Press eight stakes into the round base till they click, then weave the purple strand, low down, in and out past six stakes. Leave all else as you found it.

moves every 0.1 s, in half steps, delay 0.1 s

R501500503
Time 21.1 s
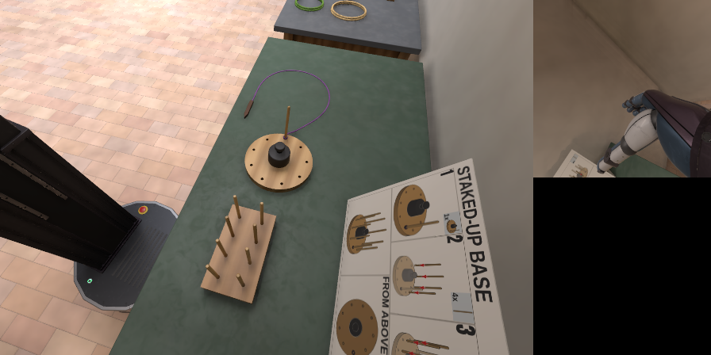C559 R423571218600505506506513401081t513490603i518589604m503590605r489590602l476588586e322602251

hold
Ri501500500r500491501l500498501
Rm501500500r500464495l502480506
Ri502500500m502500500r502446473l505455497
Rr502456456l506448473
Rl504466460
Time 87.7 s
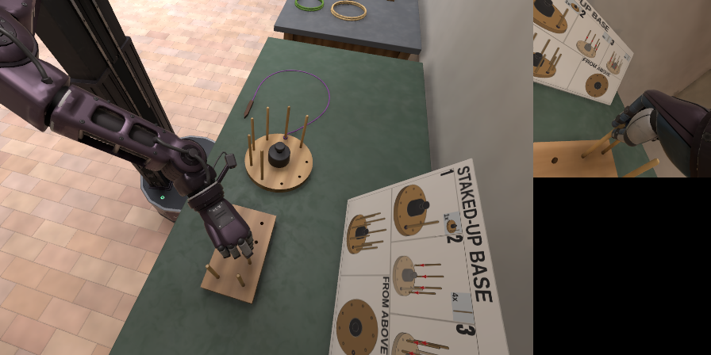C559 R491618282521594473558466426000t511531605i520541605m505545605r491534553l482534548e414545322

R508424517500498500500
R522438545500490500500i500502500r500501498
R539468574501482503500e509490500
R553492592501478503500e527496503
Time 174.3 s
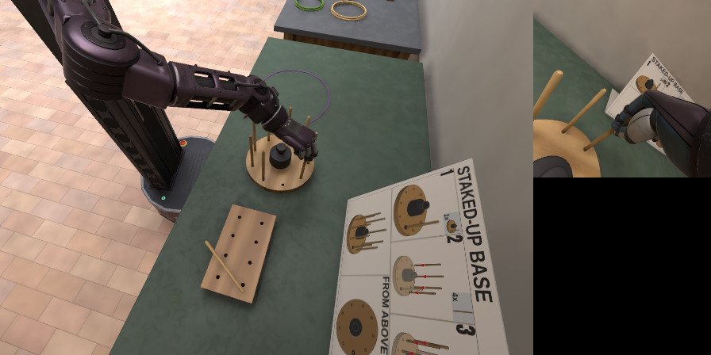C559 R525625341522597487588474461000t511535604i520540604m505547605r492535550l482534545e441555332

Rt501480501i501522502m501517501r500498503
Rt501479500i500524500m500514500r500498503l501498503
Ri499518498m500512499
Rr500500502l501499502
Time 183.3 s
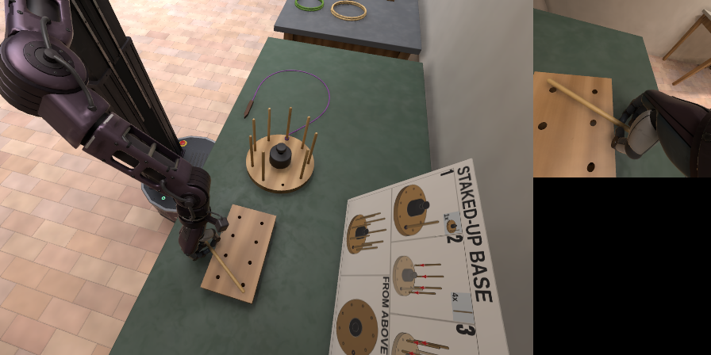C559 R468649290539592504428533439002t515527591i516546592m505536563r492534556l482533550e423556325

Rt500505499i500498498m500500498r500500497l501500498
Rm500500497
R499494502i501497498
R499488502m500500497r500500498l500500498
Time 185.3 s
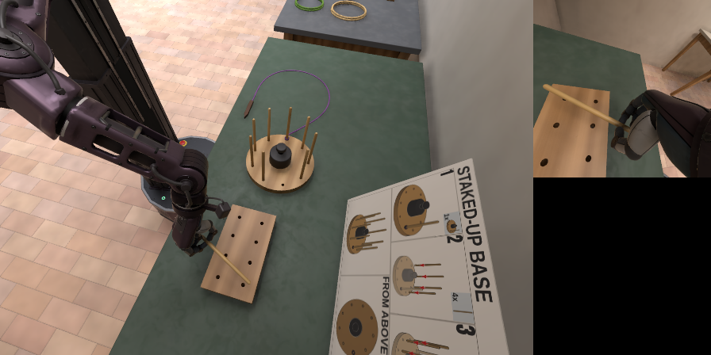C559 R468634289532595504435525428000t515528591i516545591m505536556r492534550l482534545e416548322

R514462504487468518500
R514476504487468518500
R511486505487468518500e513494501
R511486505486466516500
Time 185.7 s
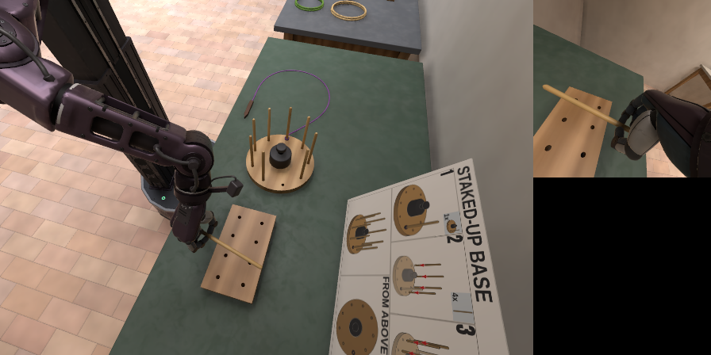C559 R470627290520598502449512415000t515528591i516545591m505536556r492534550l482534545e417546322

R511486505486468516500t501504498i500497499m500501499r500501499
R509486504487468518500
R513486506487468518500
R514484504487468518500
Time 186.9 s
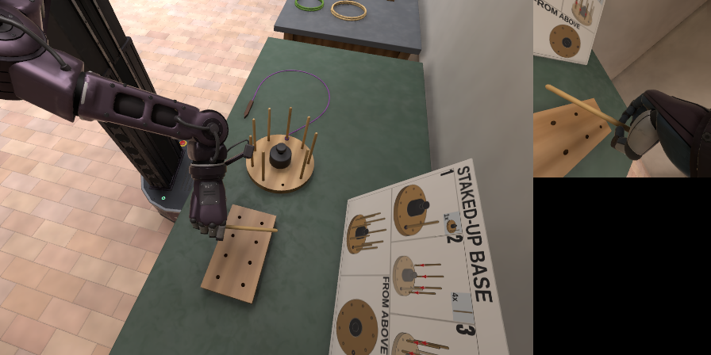C559 R477619291490597478517480404000t515529590i516545592m505537555r492535549l482534545e419545322

R514488508488468517500
R515488507488466517500
R514488508486468518500
R513488510484468517500
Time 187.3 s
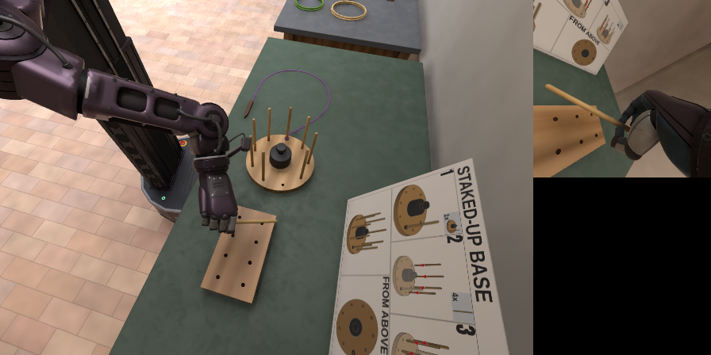C559 R480616292484592465545475414000t515529590i516545592m505537555r492535549l482534545e420545322

R513490510481470513500e506496501
R513490510479470513500
R515490511476470514500
R513492510478472514500
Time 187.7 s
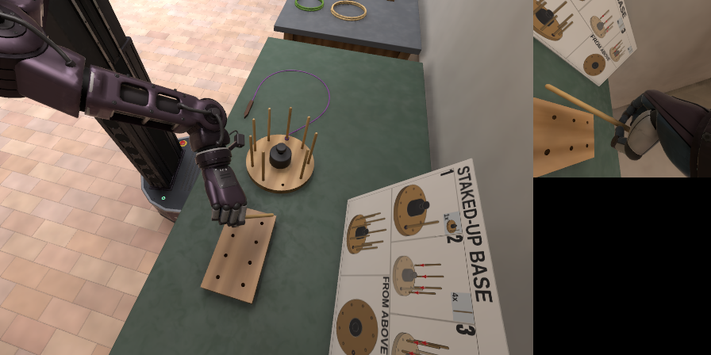C559 R483614293484584449564470430000t515529590i516545592m505537555r492535549l482534545e420544322

R513492510478472514500
R513492510478470514500
R512492512477470512500
R512492512477470512500
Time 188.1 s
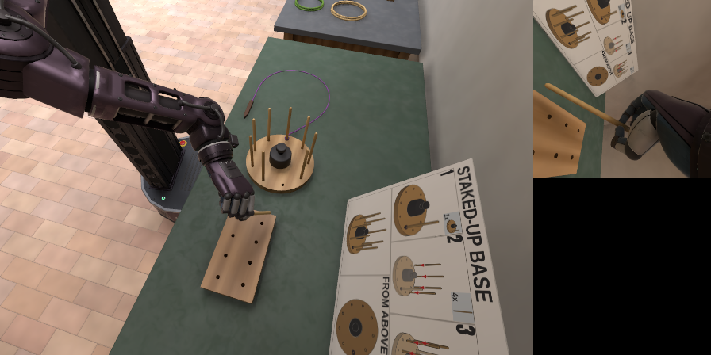C559 R486612294488574433580468450000t515529590i516545592m505537555r492535549l482534545e420545322

R511492509476472514500
R513492510478472514500
R513492510478470514500
R512494512479470513500
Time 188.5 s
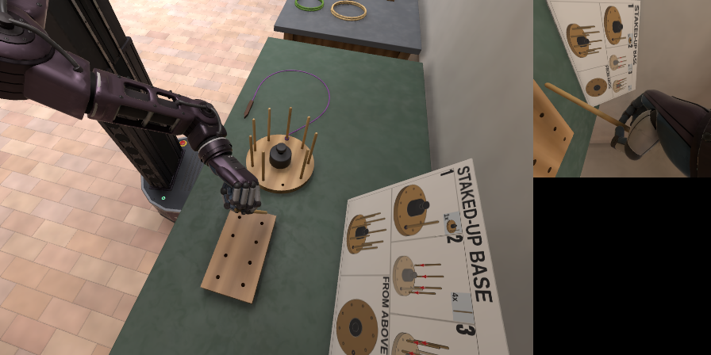C559 R489610296497561421591470473000t515529590i516545592m505537555r492535549l482534545e420545322

R510494511477470512500
R513492510476472514500t500503499
R513492510478472514500
R513494510478470514500
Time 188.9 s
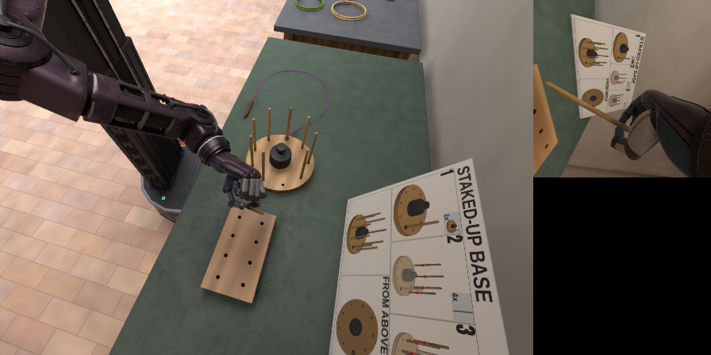C559 R492609297509548413597476496000t515529590i516545592m505537555r492535549l482534545e419545322

R509496509478470514500
R506496507479470513500
R504498506479472513500
R504500506480476511500
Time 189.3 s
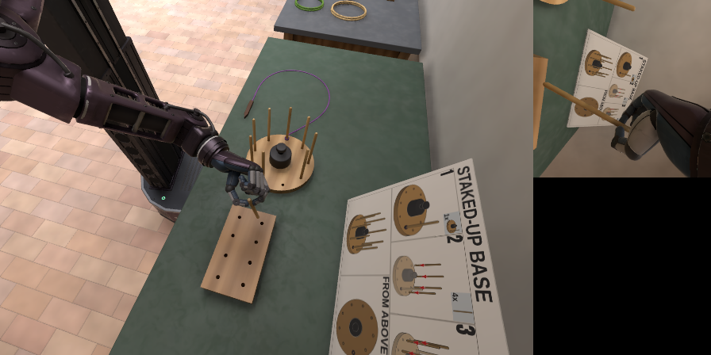C559 R495608298523536410597487520000t515529590i516545592m505537555r492535549l482534545e416545321

R510506511486482507500
R515514515494490504500
R514522517
R510524513
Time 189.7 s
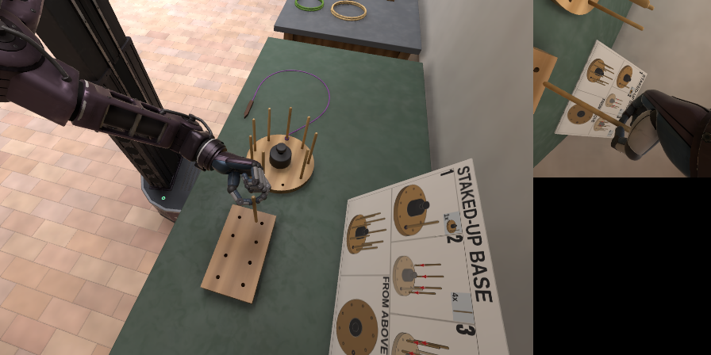C559 R497609300531530410595493531000t515529590i516545592m505537555r492535549l482534545e417546322

R505516509500500500500
hold
hold
hold
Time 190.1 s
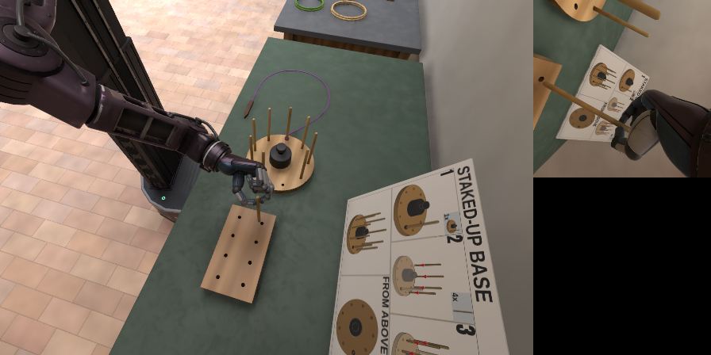C559 R498613301531530410595494531000t515529590i516545592m505537555r492535549l482534545e420548323

R503500503
R505504502
R508506501
R508506501
R506506501
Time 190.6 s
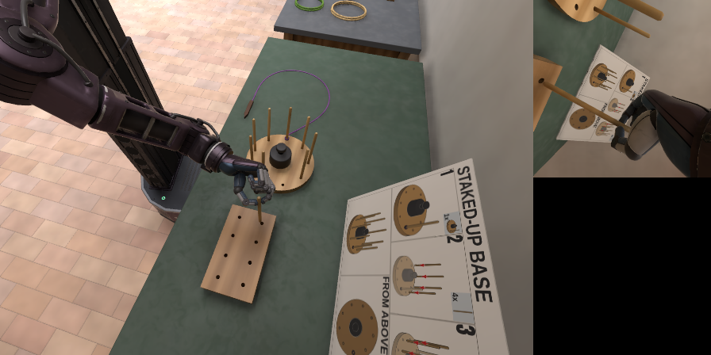C559 R499614302531530410595494531000t515529590i516545592m505537555r492535549l482534545e422549323

R502506501
R501506503
R499508502
R499510502
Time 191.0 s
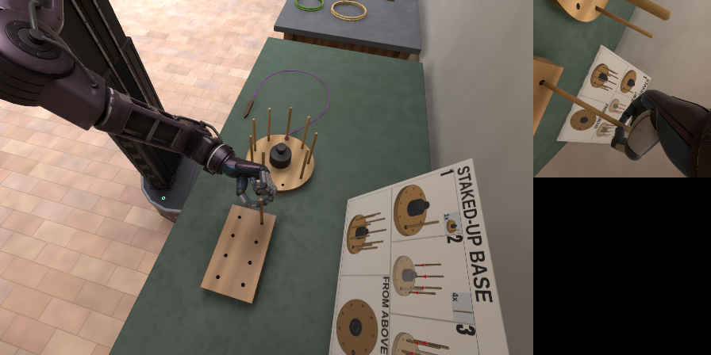C559 R500615301531530410595494531000t515529590i516545592m505537555r492535549l482534545e423549323

R498512504
R500510504
R500510504
R500510504
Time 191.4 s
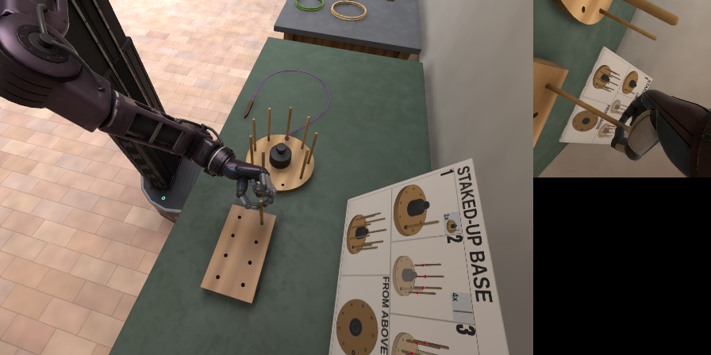C559 R500618302531530410595494531000t515529590i516545592m505537555r492535549l482534545e424551324

R499512506
R499510506
R500510504
R500510504
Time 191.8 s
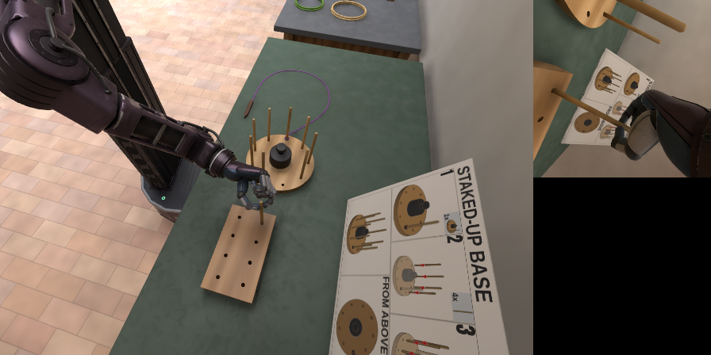C559 R500620302531530410595494531000t515529590i516545592m505537555r492535549l482534545e426552325

R499510506
hold
R498502504
R499500502
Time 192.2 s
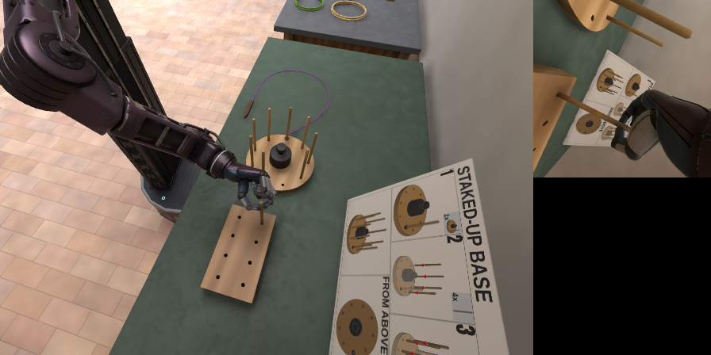C559 R500622303532530410595494531000t515529590i516545592m505537555r492535549l482534545e426553325

hold
hold
Rt500502500i501498499
Rt500501500i500499500
Rt500498500i500502500
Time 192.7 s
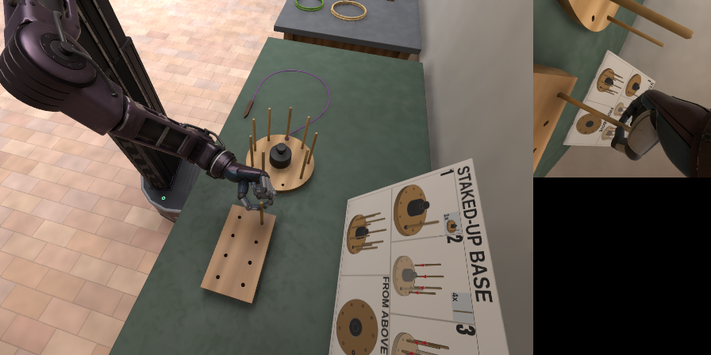C559 R500622303531530410595494531000t514528591i516545592m505537555r492535549l482534545e426554325

Rt500496500i499504500
Rt500493500i499511499m500500501r500500501l500500501
Rt499490501i498513499m500499504r500498502
Rt500495500i499509500m500500505r500499504l500500502
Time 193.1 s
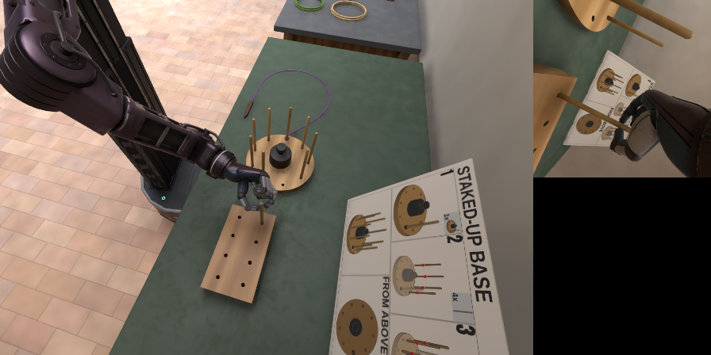C559 R500622303531530410595494531006t514525591i515550592m505537555r492535550l482534545e426554325

Ri499504500m500500505r500499504l500500502
R498496505r500500504
R496490514m500500502r500500502l500500501
R492482523l500499503
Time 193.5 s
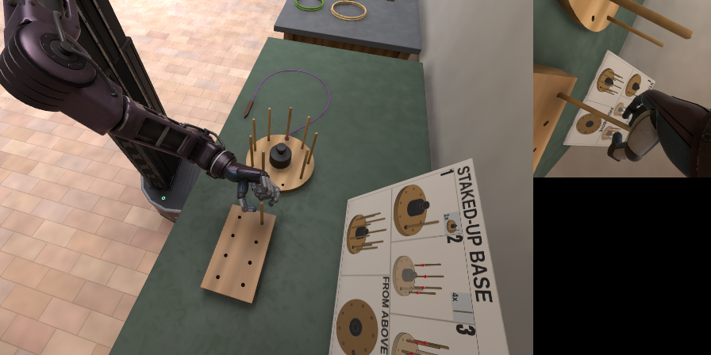C559 R500622303531530410595494531016t514520591i514559592m505537561r492534555l482534547e426553325

R490472526503502499500
R491464525508504497500
R495458515517510492500
R499454508523514488500
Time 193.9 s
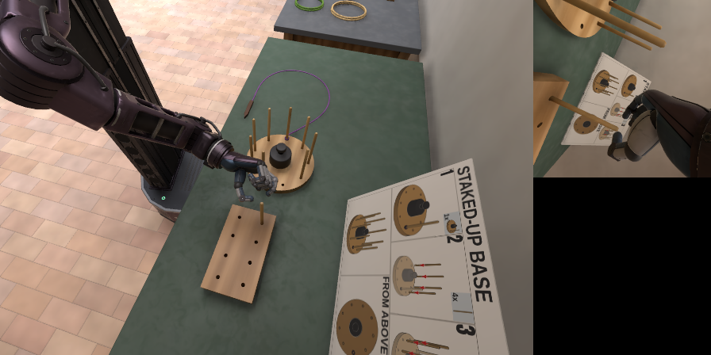C559 R498617307530532410595492530016t514520591i514559592m505537562r492534555l482533550e423551324

R498458499527516488500
R498468495530516487500r500500501
R498480495530518487500
R501486498530518487500
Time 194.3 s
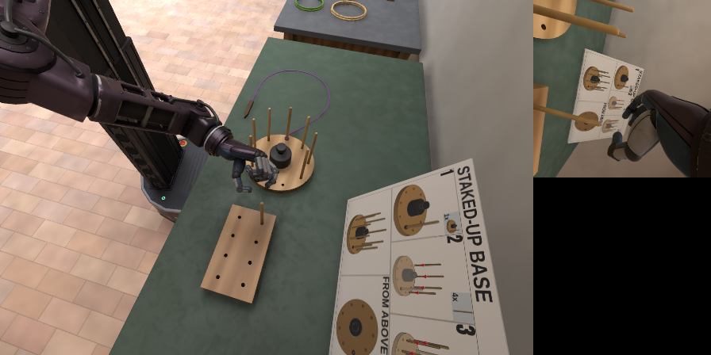C559 R497609307524548416597479515016t514520591i514559592m505537562r492534555l482533550e418546322

R501488498530518487500
R499490497530518487500
R499490497530518487500
R499492497530518487500
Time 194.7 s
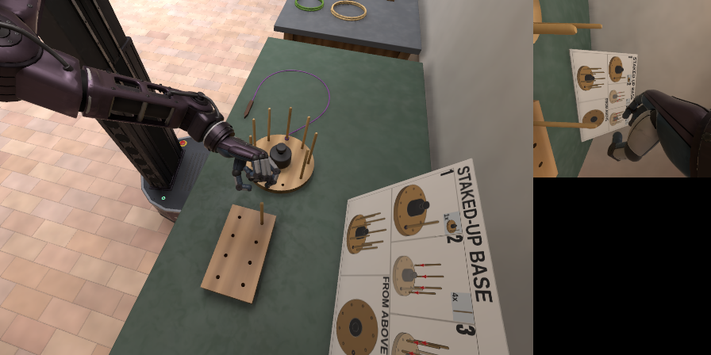C559 R497608307519561423595470499016t514520591i514559592m505537562r492534556l482533550e417545321

R499492497528516486500
R497492497528516486500e495488498
R497490497530518487500
R498490495531518485500
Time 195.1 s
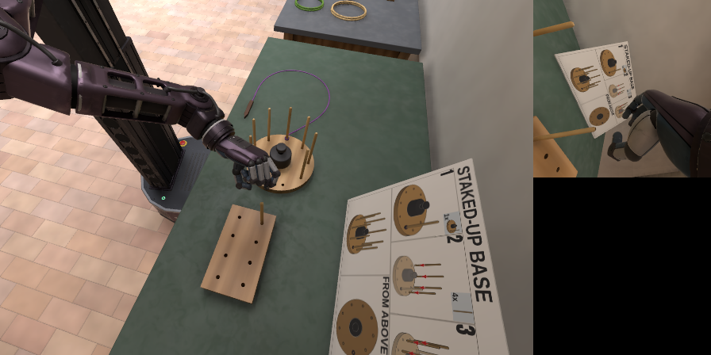C559 R497607306517576437590462479016t514520591i514559592m505537562r492534556l482533550e415543321

R498492495530518487500
R496492494530518487500
R498492495530516487500
R498494495530516487500
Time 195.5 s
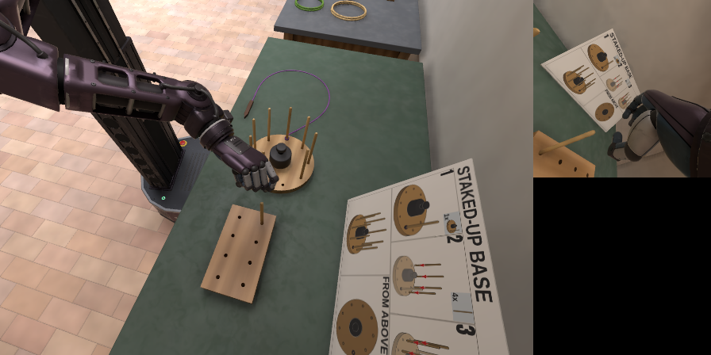C559 R496606305517587453582461459016t514520591i514559592m505537562r492534556l482533550e412542320

R497494497530518487500
R495494496528518486500
R497494497527516488500
R497494497522512490500
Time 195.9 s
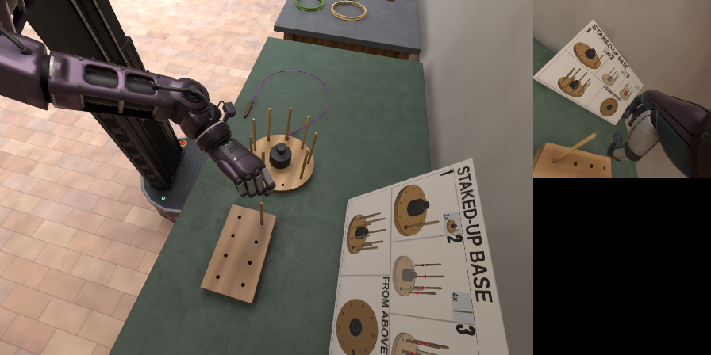C559 R496605304521593469573464442016t514520591i514559592m505537562r492534556l482533550e410541320

R499496497516508494500
R498496499509506495500
hold
hold
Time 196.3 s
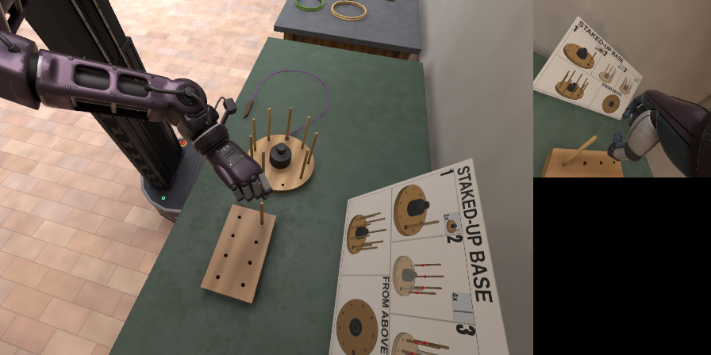C559 R496604304524595478568468434016t514520591i514559592m505537562r492534556l482533550e409541320

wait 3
R501500503
hold
R501500503
hold
hold
Ri500501501
Rt500497505i500506507m499500507
Rt500487512i501516513m499507524
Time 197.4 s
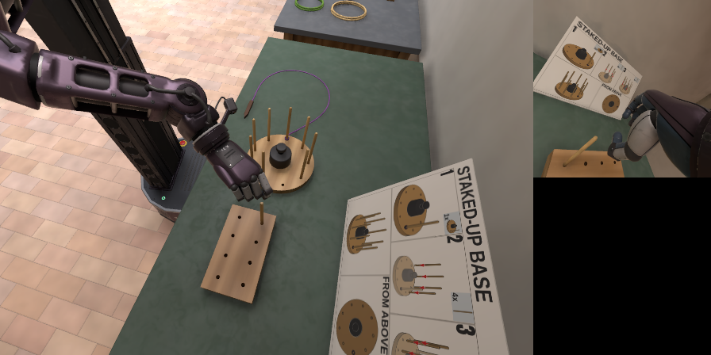C559 R496605304524595478568467434016t514520591i514559592m505537562r492534556l482533550e409541320

Rt501477513i504524511m499529539
Rt501473508i505521506m501548535
Rt499482502i503511501m501540520
Rt498492499i503505500m501528504
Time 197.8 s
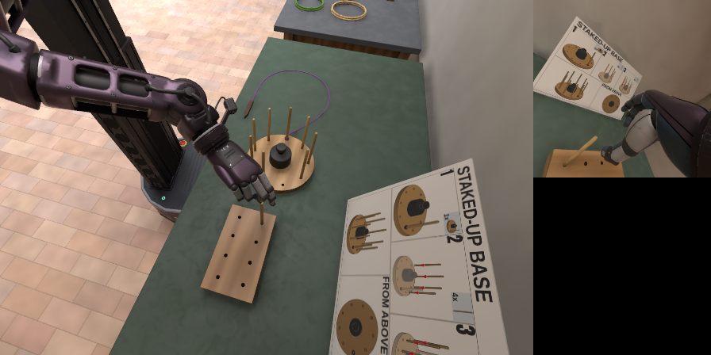C559 R496605304524595478568467434071t515495605i518586605m505570605r492534556l482533550e409541320

Rt498497499i502503499m500512499
Rm500507499
hold
hold
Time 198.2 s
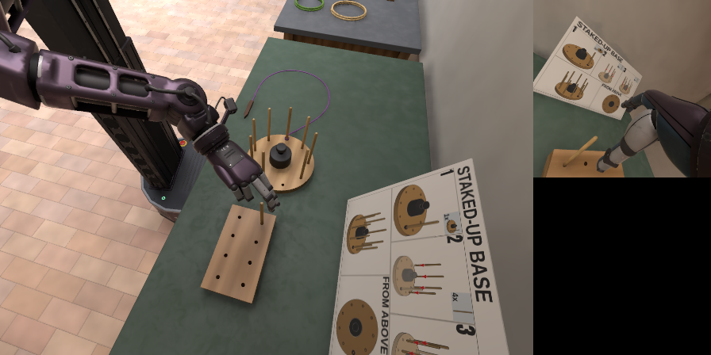C559 R496605304524595478568467434081t513489603i520587605m505589605r492534556l482533550e409541320

Rt500502501i501500500m500498500
Rt499516501i500488500m500488500
Rt499511501i500489500m500488500
Rt500511500i500491499m500488500
Ri500491499m500488500
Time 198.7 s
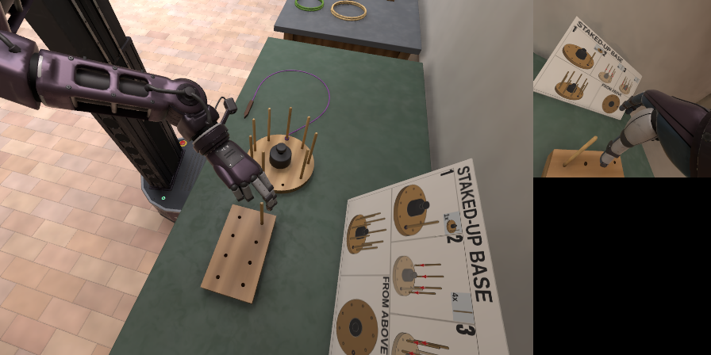C559 R496605304524595478568467434065t512500605i520576605m505579605r492534556l482533550e409541320

Ri500488500m500488500
Rt500503498i500487500m500488500
Rt500510500i500488500m500488500
Rt500513500m500489500
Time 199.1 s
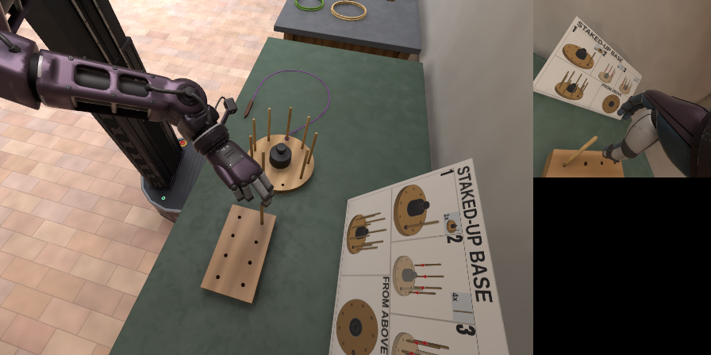C559 R496605304524595478568467434046t513505604i520563605m505565605r492534556l482533550e409541320

Rt500512500m500495500
Rt500511500i500497500m500496500
Rt500501500r500500499
Rt500503499i500496499m500496499r500500498l501500498
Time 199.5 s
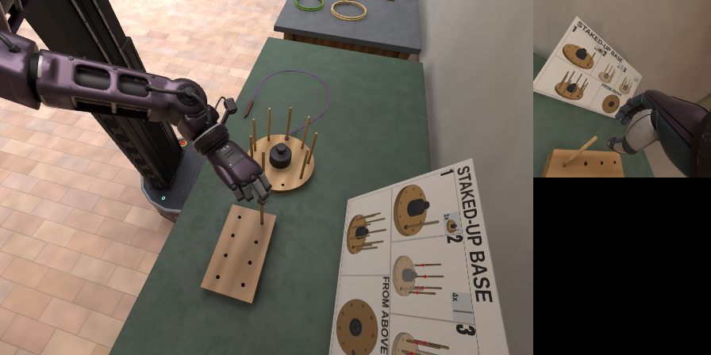C559 R496605304524595478568467434026t513518604i520557605m505557605r492534556l482533550e409541320

Rt500501500i500499500m500499500r499500500l501500500
Rt500507499i500498500m500498499r500500499l500500499
Rt500503501i500501501m500501501r500500501l500500501
Rt500503500i500499500m500499500
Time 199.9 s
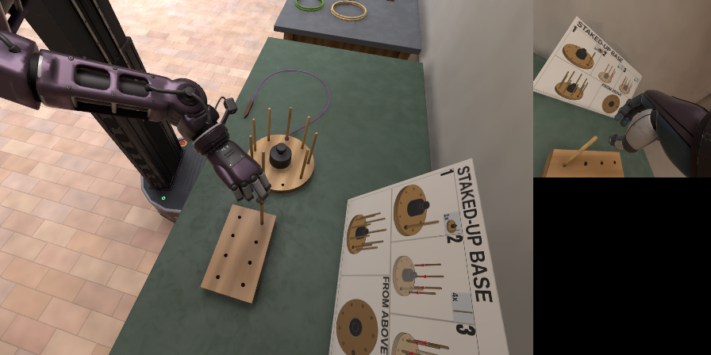C559 R496605304524595478568467434018t513524604i520554605m505554605r492534555l482533549e409541320

R499502502t500500501i500501500m500502500
R499506502m500501500
R499510502
R501512503
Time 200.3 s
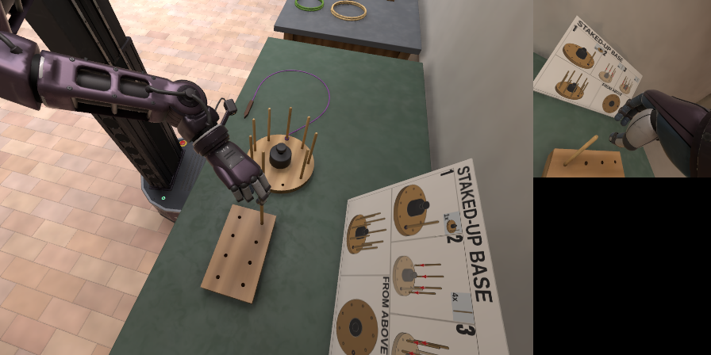C559 R496606304524595478568467434019t513523605i520555605m505555605r492534555l482533550e410541320

R501508503
Rt500500499
R499500502
hold
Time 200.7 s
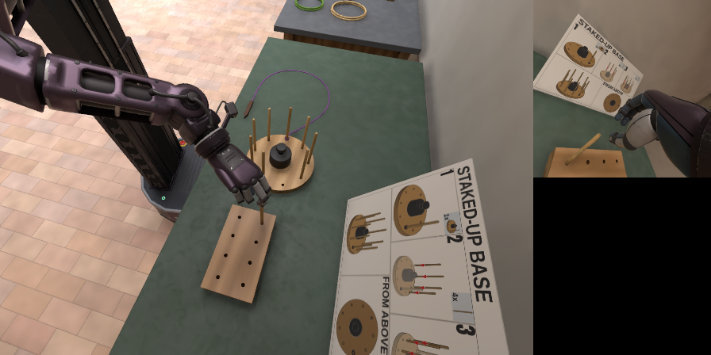C559 R496607304524595478568467434019t513524604i520555605m505555605r492534555l482533550e410541320

hold
R501500503
R502508505
R505518509
R506532511
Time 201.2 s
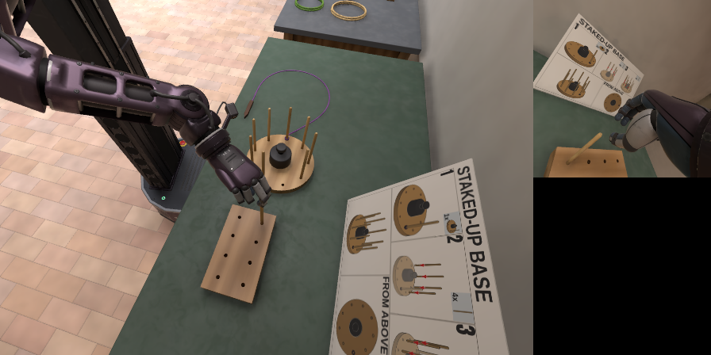C559 R496609305524595478568467434019t513524604i520555605m505555605r492534555l482533550e411542320

R507540514
R504544511
R502540505
R500534504
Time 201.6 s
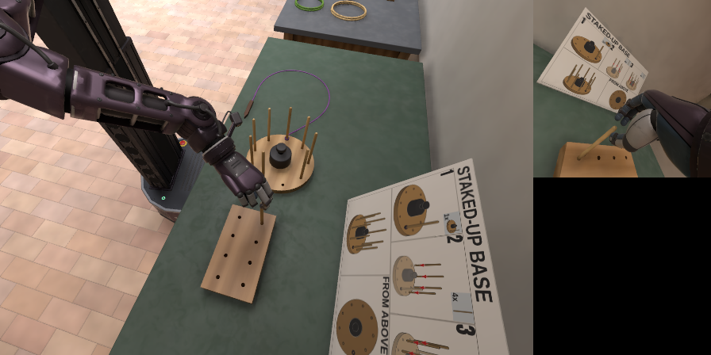C559 R497617306524595478568467434019t513524604i520555605m505555605r492534555l482533550e416545321

R498526504
R499514502
R499506502
hold
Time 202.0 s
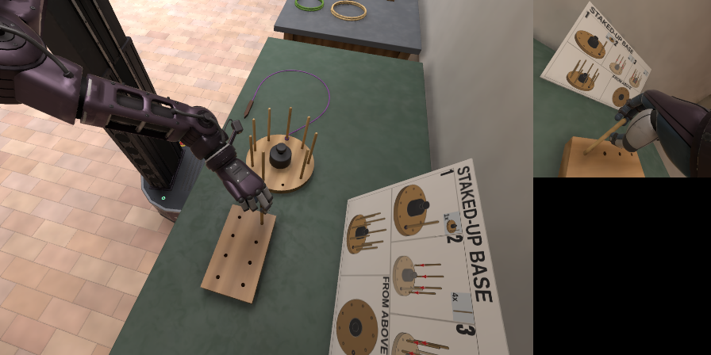C559 R497621306524595478568467434019t513524604i520555605m505555605r492534555l482533550e417547322

Rt500504500i500496500m500495500
hold
Ri500496500m500495500
Rt500503500i500495500m500495500
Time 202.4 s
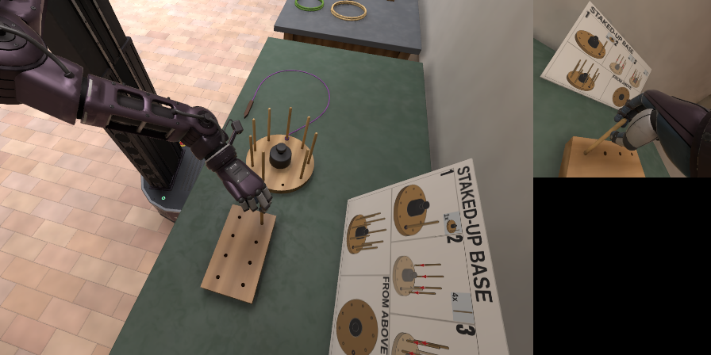C559 R497621306524595478568467434013t513527604i520552605m505551605r492534555l482533550e418547322

Rt500503500m500495500
Rt500503500i500495500m500495500
Rt500503500i500495500m500495500
Rt500503500i500495500m500495500
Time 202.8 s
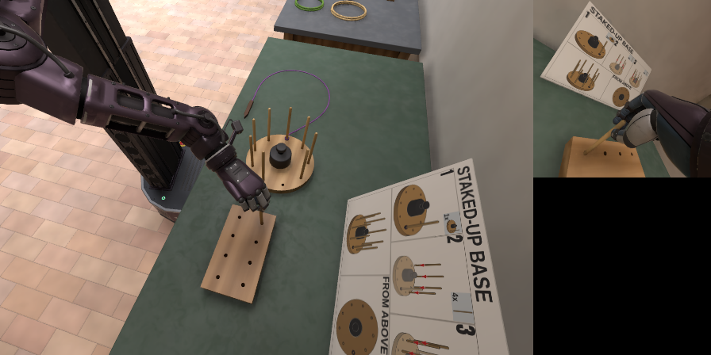C559 R497621306524595478568467434004t513530604i520547605m505546606r492534555l482533550e418547322

Ri500495500
Rt500503499i499498499m500498499r500500499l500500499
R499496502t500504498i499499498m500499498r500500498l500500498
R499488502t500507498i498496498m500497498
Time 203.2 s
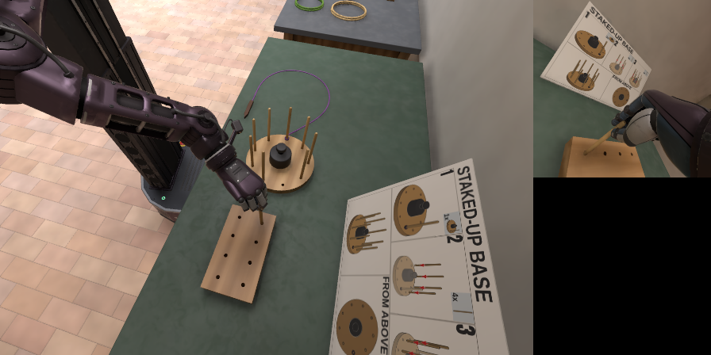C559 R497621306524595478568467434001t513530604i520544606m505543605r492534555l482533549e417547322

R501474503m500497499r500500497l500500498
R501450503l500500498
R503432508502498501500
R518440534501492503500
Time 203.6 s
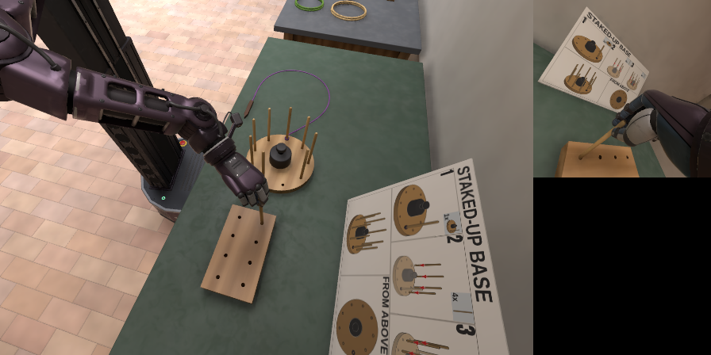C559 R498612307524595478568468434000t513531604i520544606m506543606r492534552l482533547e414544321

R533464563503484503500e517488501
R546486584505478504500e537496506
R550500590504476506500e544504509
R546508588504478506500e550508511
